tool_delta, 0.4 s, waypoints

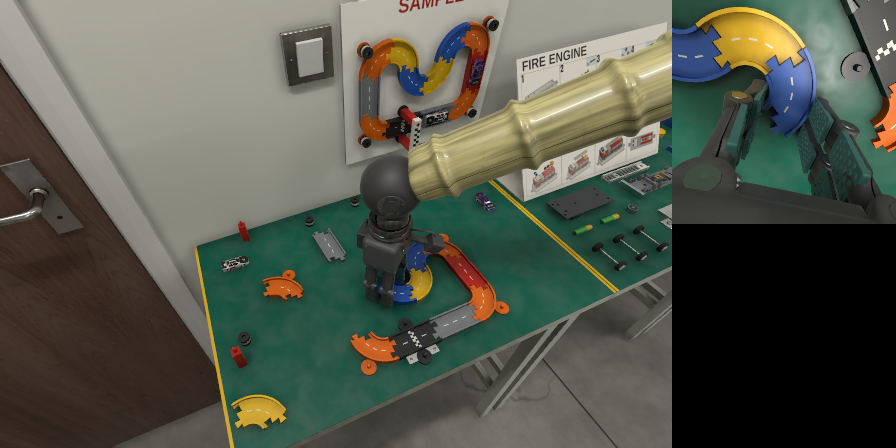R 62 557 380, 1 100 0, -48 0 -88, 42. Base. Camera 583, -4 72 69, 100 5 0

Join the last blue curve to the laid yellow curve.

R500500504500500500495 B500500500
